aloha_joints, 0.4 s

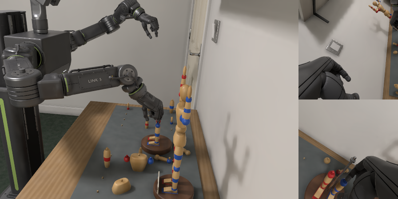R joints 87 59 -84 95 72 -58 44, 605 -265 135, 1 18 -98, 100 0 1, 15, tips 12 19 105, 13 58 105, 5 36 62, -8 34 55, -18 33 50. L joints 116 56 -82 109 83 -63 17, 540 168 372, 42 1 -91, -72 61 -33, 17, tips 13 -19 104, 12 -60 105, 6 -37 62, -8 -33 55, -18 -33 50. Torso joints 587. Base. Camera 672 -1070 538, -10 92 -38, 99 13 6
[2.025, 0.977, -1.426, 1.902, 1.445, -1.102, 0.302, 0.21, 0.013, -0.019, 0.104, 0.012, -0.060, 0.105, 0.006, -0.037, 0.062, -0.008, -0.033, 0.055, -0.018, -0.033, 0.050, 1.525, 1.028, -1.466, 1.665, 1.255, -1.019, 0.771, 0.19, 0.012, 0.019, 0.105, 0.013, 0.058, 0.105, 0.005, 0.036, 0.062, -0.008, 0.034, 0.055, -0.018, 0.033, 0.050, 0.587, 0.000, 0.000, 0.000]

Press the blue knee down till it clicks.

[2.023, 0.970, -1.428, 1.891, 1.446, -1.101, 0.298, 0.21, 0.013, -0.020, 0.104, 0.012, -0.060, 0.105, 0.006, -0.037, 0.062, -0.008, -0.033, 0.055, -0.018, -0.033, 0.049, 1.510, 1.021, -1.473, 1.650, 1.256, -1.009, 0.765, 0.21, 0.013, 0.019, 0.105, 0.012, 0.061, 0.106, 0.005, 0.036, 0.062, -0.009, 0.034, 0.055, -0.018, 0.033, 0.050, 0.586, 0.000, 0.000, 0.000]
